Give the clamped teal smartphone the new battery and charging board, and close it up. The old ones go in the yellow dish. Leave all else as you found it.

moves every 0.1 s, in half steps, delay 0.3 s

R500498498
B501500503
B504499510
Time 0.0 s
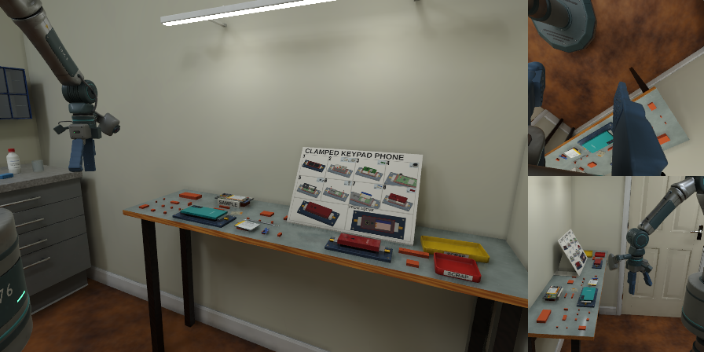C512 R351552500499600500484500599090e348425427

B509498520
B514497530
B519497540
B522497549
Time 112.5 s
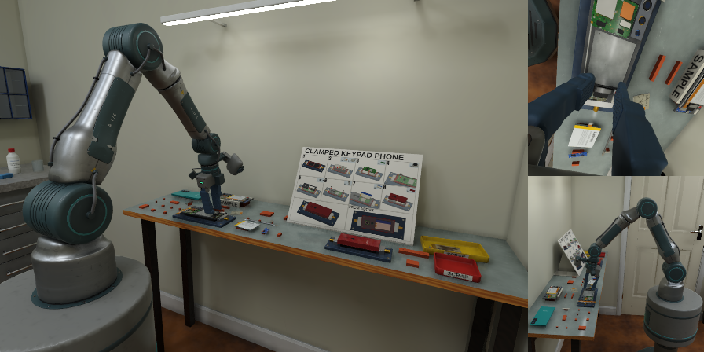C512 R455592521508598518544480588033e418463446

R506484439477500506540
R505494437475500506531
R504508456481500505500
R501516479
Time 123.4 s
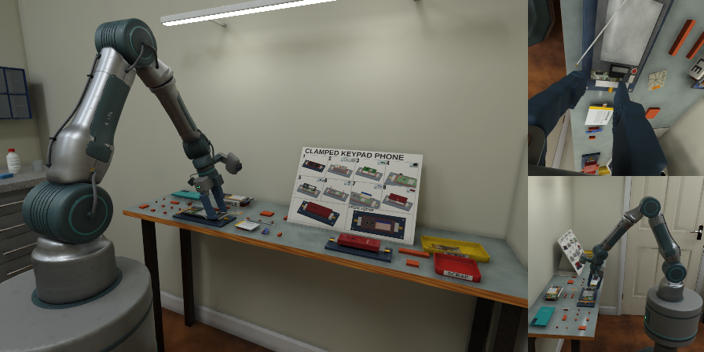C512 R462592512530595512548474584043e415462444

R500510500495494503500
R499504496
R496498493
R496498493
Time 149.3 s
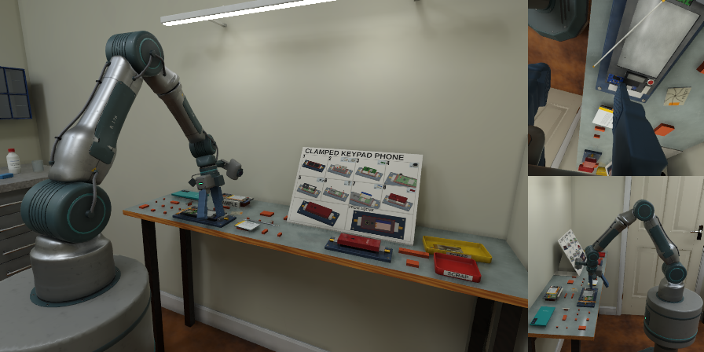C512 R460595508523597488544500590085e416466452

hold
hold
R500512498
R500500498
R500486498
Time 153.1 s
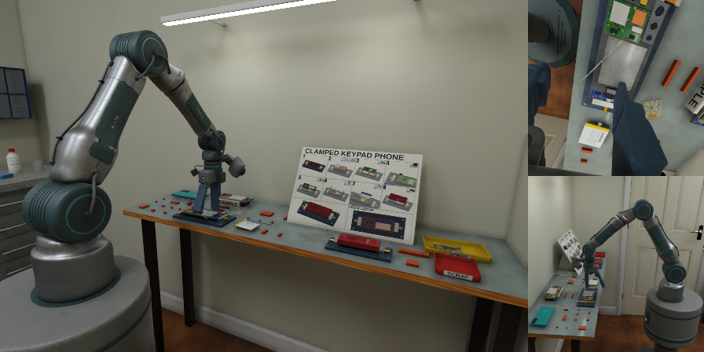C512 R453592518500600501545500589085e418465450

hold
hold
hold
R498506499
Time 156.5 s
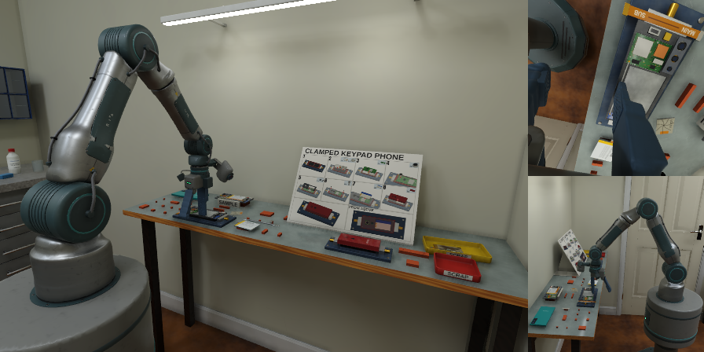C512 R442595512500600501545499589085e414463448

hold
R500496498
R503472497498496500494
R517454496502480500500
R536450495505460497500
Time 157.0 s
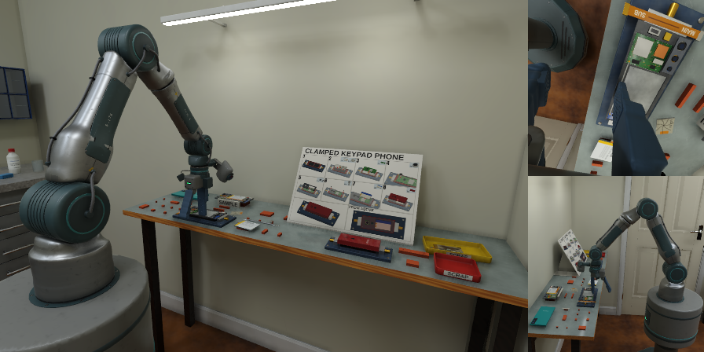C512 R442595512500600501545499589085e414464449

R554468495507440496500
R567484498509428494500
R574492499511424493500
R573492497511422493500
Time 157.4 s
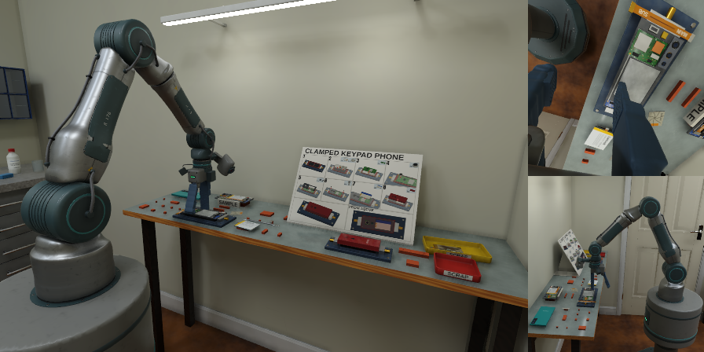C512 R446588512500600502531498595079e414461444

R571492495509422494500
R571492497509422494500
R569494498511422493500
R565500497511426493500
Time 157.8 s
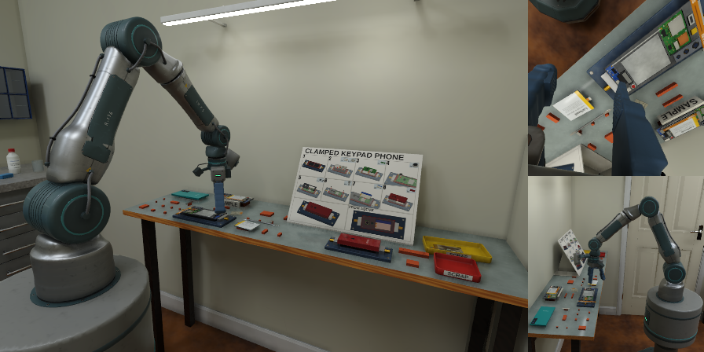C512 R459586512501600509484491598079e419462442

R550518496507442494500
R534536498505460497500
R516528500503480497500
hold
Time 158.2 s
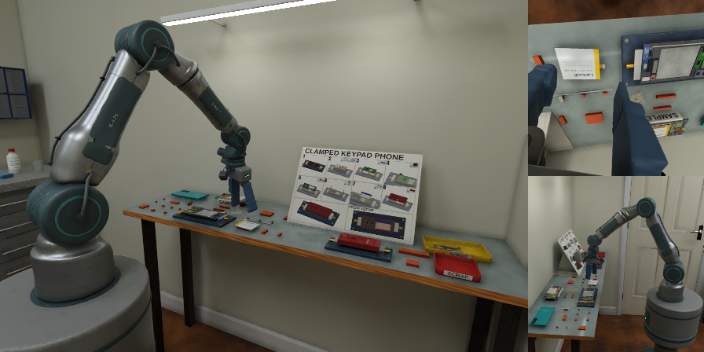C512 R476585511498598518428486568079e427464441

hold
hold
hold
hold
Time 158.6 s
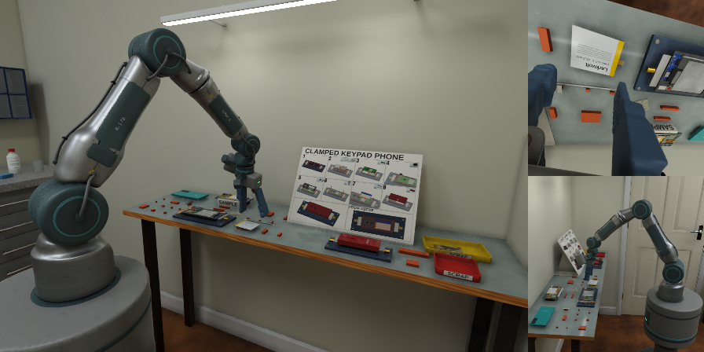C512 R481591511496598520416486553079e432467443

R496498501
hold
hold
hold
R500508498
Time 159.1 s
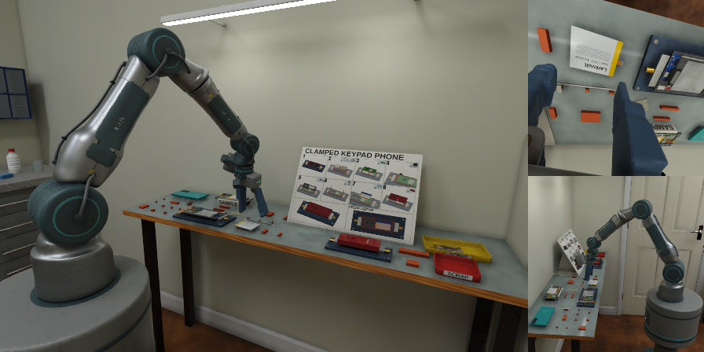C512 R481591511496598520417486553079e432467443

R500518498
R500522498
R500518498
R499510496
R498504499
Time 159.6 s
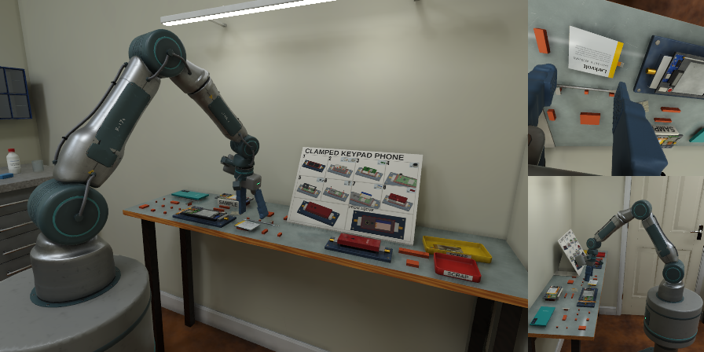C512 R481593511496598519417486553079e433468444

hold
hold
R500506498498498500500
R499516496
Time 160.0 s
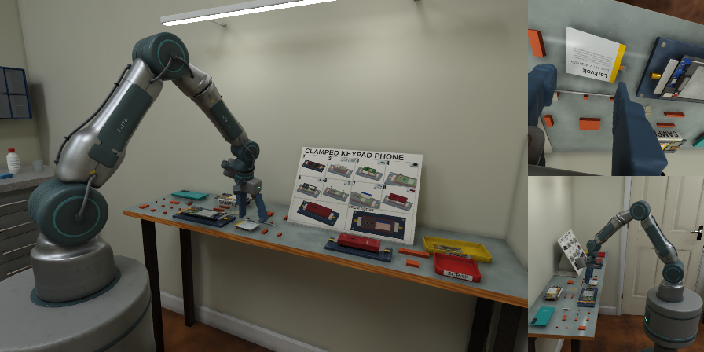C512 R481596511496598520417486553079e434469445

R501516498
R503508497
hold
hold
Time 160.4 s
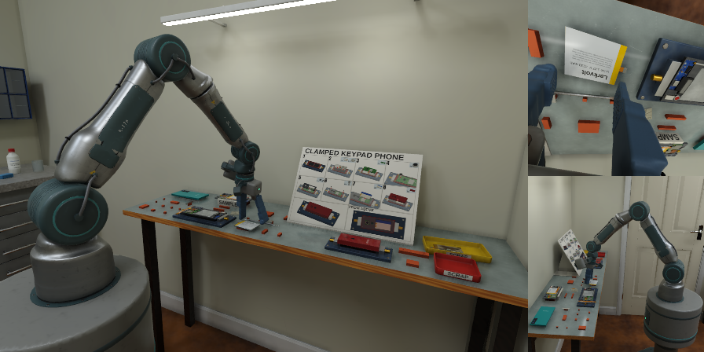C512 R481598511496598519416486553079e435470446

R498498499
hold
R498498499500500500487
hold
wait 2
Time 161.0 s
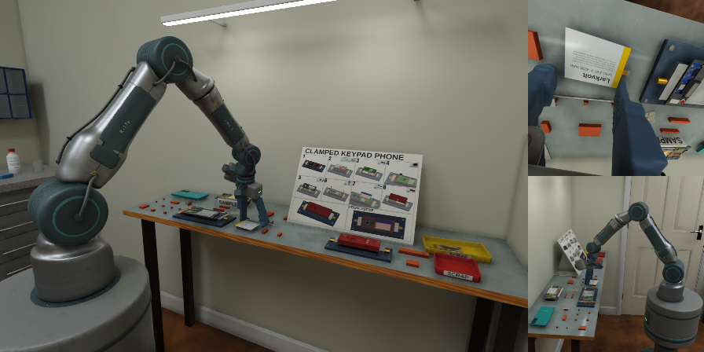C512 R482599510496598519416486553079e436471447

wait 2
R498486499
R498474499
R500460498
R500456500
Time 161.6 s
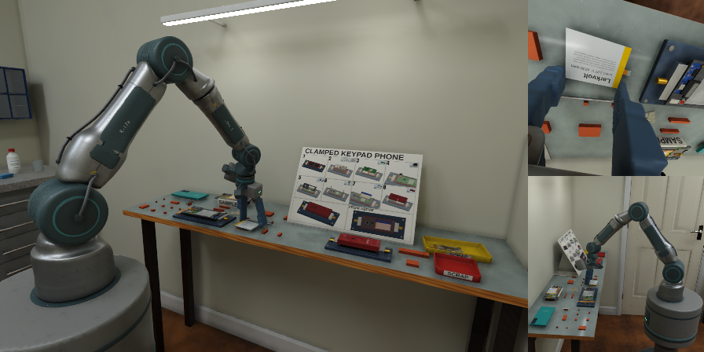C512 R482599510496598519416486553070e436471447

R498468500
hold
R498498499
hold
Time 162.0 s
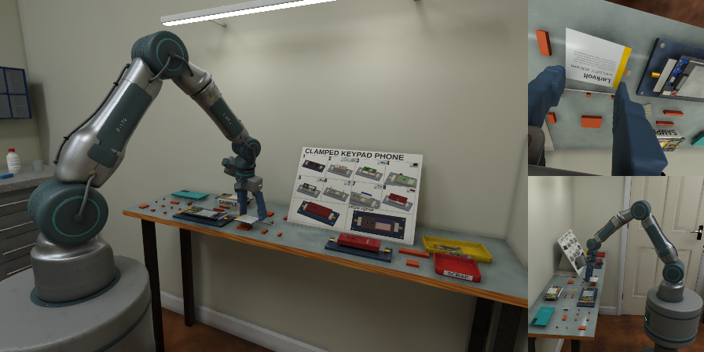C512 R482593510496598519416486553070e433468444

hold
hold
R462490522503498497500
R426484545507494496500
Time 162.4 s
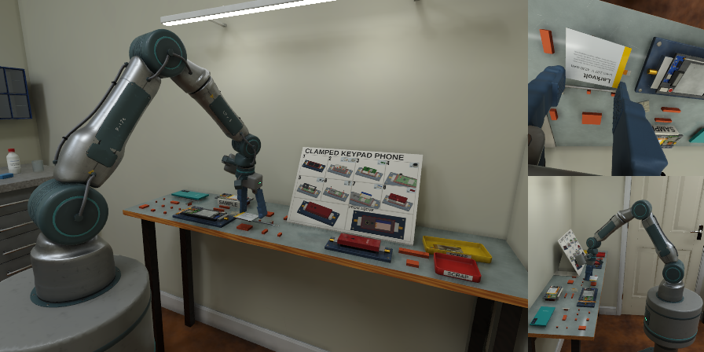C512 R482591510496598519416486553070e433468444

R408482555509492494500
R410482555509492496500
R412482554509492496500
R414482554509492496500
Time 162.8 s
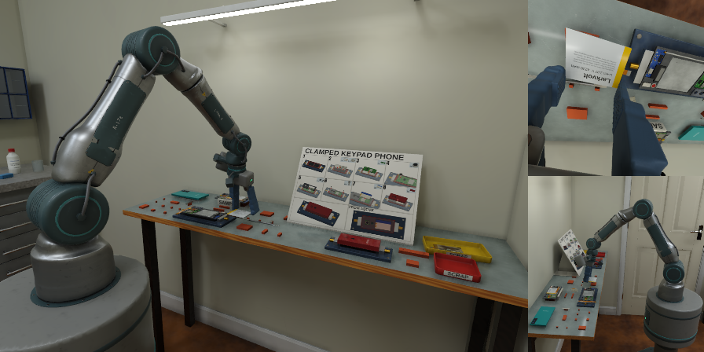C512 R472590516497598521415487550070e429466444

R417490549509494496500
R426498541510494498500
R437508530512496499500
R451516520511498502500
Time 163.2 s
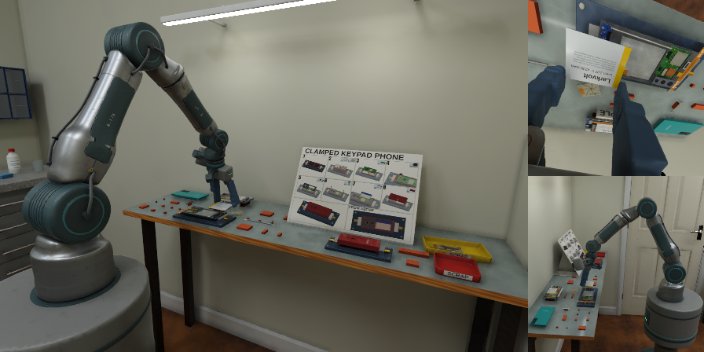C512 R454587528500596527411487545070e419463445

R473512509507500502500
hold
hold
R500496498
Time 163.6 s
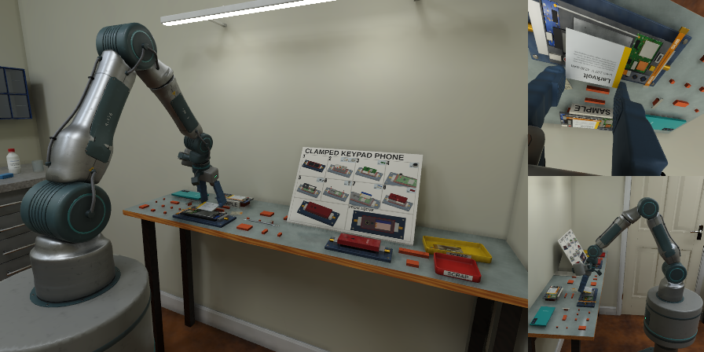C512 R441589534500594534410485542070e414463447

R500498498
R500502498
R501506498502500500500
R501508498
R503508495
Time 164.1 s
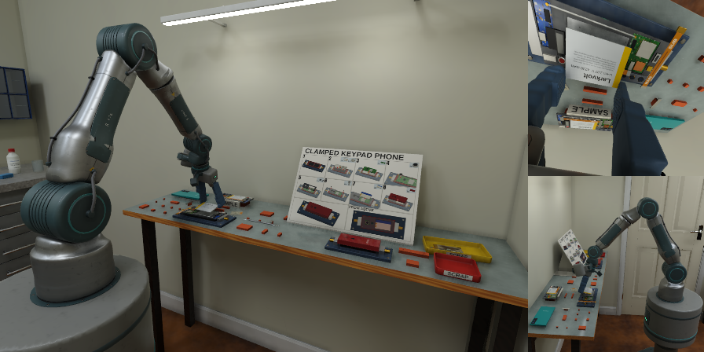C512 R441589534500594534411484542070e413463448

hold
R501502496
R501502496500500498500
R499502496497500495500
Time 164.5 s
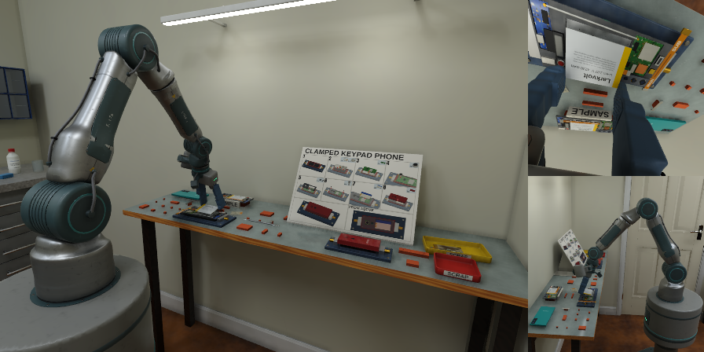C512 R442591534500594535411484542070e414464448

hold
hold
hold
hold
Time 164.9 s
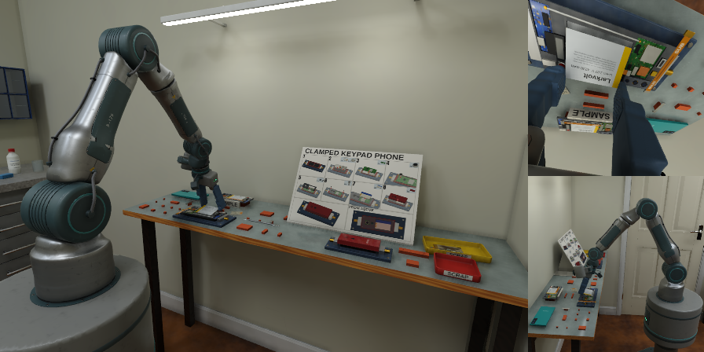C512 R442592534501594534410486542070e414464449

R499498494
R496498493
R496498493
R499500494498500500500
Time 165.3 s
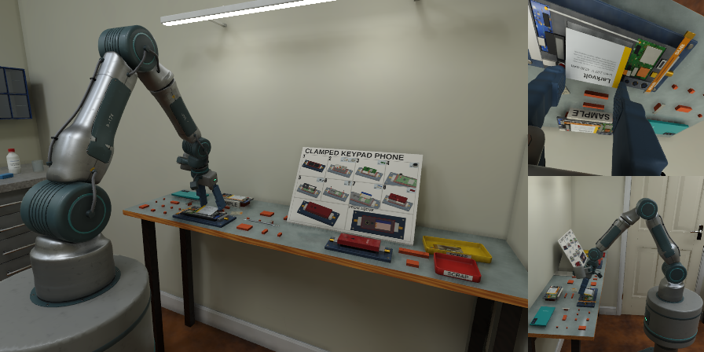C512 R442592534502594534410487542070e414464449

R499500496
R499498496498500500500
hold
hold
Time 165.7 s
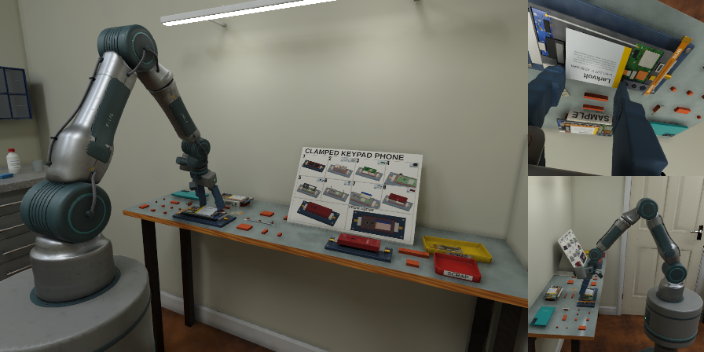C512 R441593532502594533410487542070e414463449

R499498496500500500510
R500498498500500500507
hold
hold
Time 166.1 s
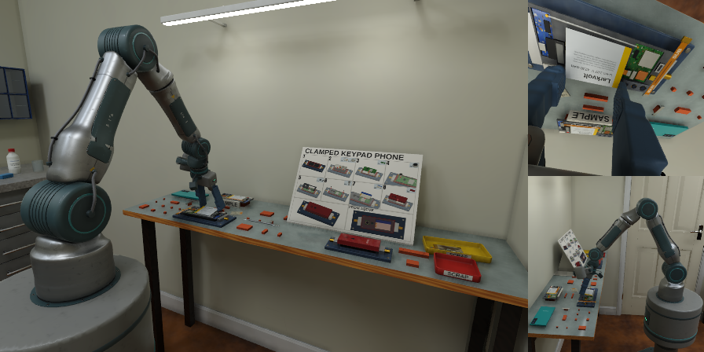C512 R441593532502594533410487542070e414464449

R500496498
R498486499
R496476499
R498480499
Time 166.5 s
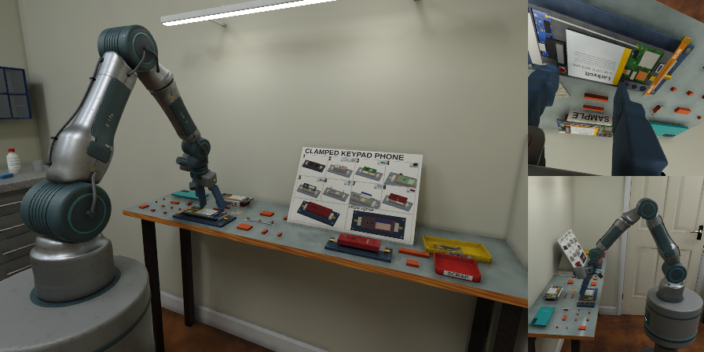C512 R441593532502594533410487542077e414464449

hold
hold
hold
R504498485488500501508
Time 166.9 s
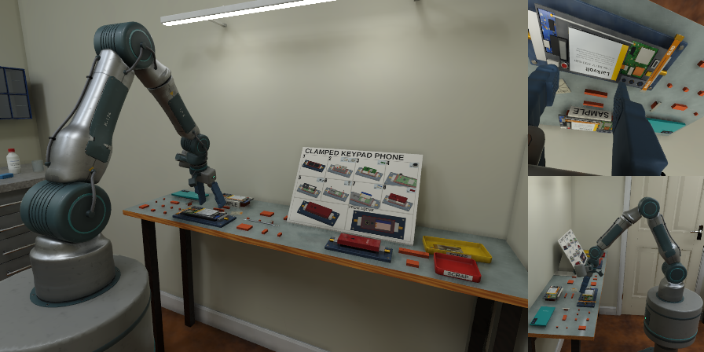C512 R441590532502594533410487542077e413462447

R513500468474498502500
R519500460467498502500
R519500458467500502500
R517502461471500501500
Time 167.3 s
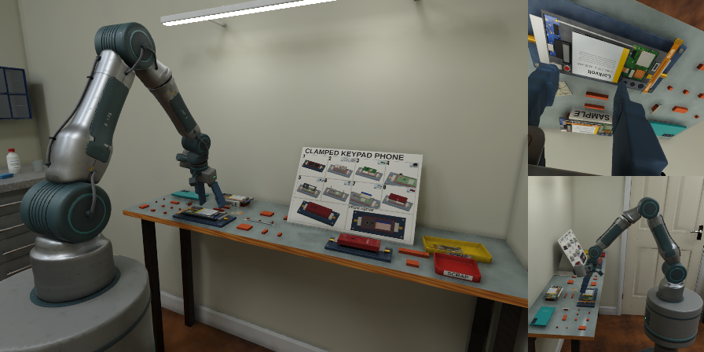C512 R441590530501596527410489543077e413463447

R515506468476500502500
R508504482486500501500
hold
hold
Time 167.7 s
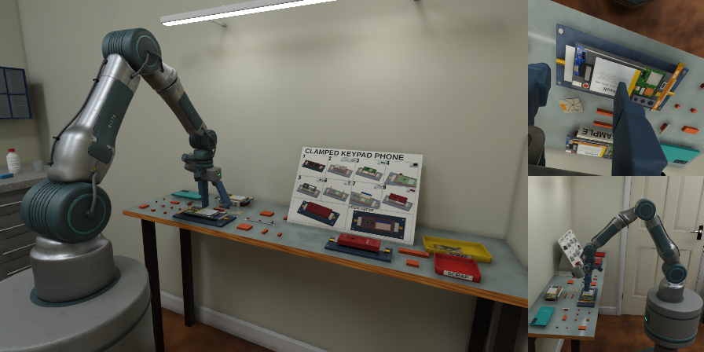C512 R445591522500600505410497544085e415465450

R497510497498500499500
R495520497
R496522499498500500500
R498518499
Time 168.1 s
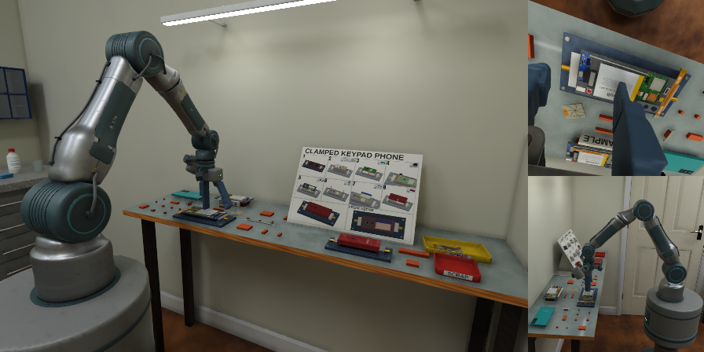C512 R446592521499600501410499544085e416466452

R500520498
R500526498
R500526498
hold
